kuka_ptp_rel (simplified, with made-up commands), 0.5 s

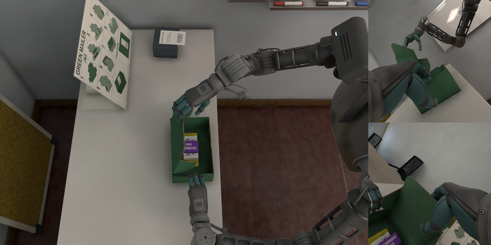R joints 49 16 -32 111 29 -80 19, 602 -29 1042, 36 19 -91, 80 44 41, 63, tips 15 8 124, 21 87 125, 4 86 125, -13 86 122. L joints 29 29 -16 77 110 -78 -80, 568 161 846, 10 -67 -73, -5 73 -68, 49, tips 15 -15 124, 21 -79 125, 4 -79 125, -13 -80 122. Torso joints 246. Base. Camera 615 545 2147, 0 -44 -90, -100 0 0

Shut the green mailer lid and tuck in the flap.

R: PTP_REL {A1 -3.98, A2 1.44, A3 -1.04, A4 8.09, A5 -2.83, A6 -2.83, A7 3.67}
R: GRIP(62.7)
R: SET_index({index_x 0.3, index_y -1.2, index_z 0.0})
L: GRIP(34.3)
L: SET_index({index_x 0.3, index_y 0.0, index_z 1.0})
L: SET_middle({middle_x 0.4, middle_y -1.1, middle_z 0.9})
